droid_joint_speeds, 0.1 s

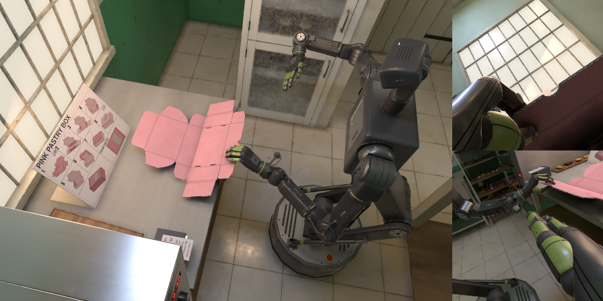R joints 2 67 0 86 131 -102 -30, 289 -361 937, -63 52 -58, 60 80 5, 30, tips 56 104 74, 27 144 97, 4 153 102, -18 145 97, -40 124 85. L joints 6 17 -36 99 -97 -30 108, 541 82 876, 92 -13 -38, -37 8 -92, 0, tips 15 -41 124, 20 -54 124, 4 -54 125, -12 -51 121, -28 -50 108. Torso joints 402. Base. Camera 407 882 2075, 10 -55 -83, -97 -25 4

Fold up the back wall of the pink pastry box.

[0.00, 0.00, 0.00, 0.00, 0.00, 0.00, 0.00, 0.69, 0.000, 0.000, 0.000, 0.000, 0.000, 0.000, 0.000, 0.000, 0.000, 0.000, 0.000, 0.000, 0.000, 0.000, 0.000, 0.02, 0.08, -0.34, -0.37, -0.61, -0.54, 0.75, 1.00, -0.012, -0.003, -0.002, 0.000, 0.000, 0.000, 0.000, 0.000, 0.000, 0.000, 0.000, 0.000, 0.000, 0.000, 0.000, 0.000, 0.000, 0.000, 0.00]
